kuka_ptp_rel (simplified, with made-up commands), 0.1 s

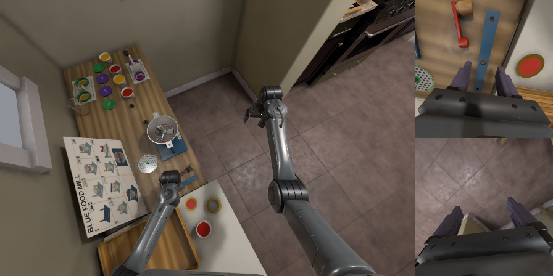R joints 32 -1 -1 63 -5 -95 7, 608 -220 270, 0 0 -100, 0 100 0, 94. L joints -16 -1 -16 91 22 -74 115, 305 161 84, 0 0 -100, -85 -52 0, 52. Torso joints 729. Base. Camera 216 2 1013, 36 2 -93, 4 -100 0

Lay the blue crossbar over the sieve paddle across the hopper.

L: PTP_REL {A1 0.51, A2 -0.74, A3 0.84, A4 -2.12, A5 -0.60, A6 1.57, A7 -0.19}
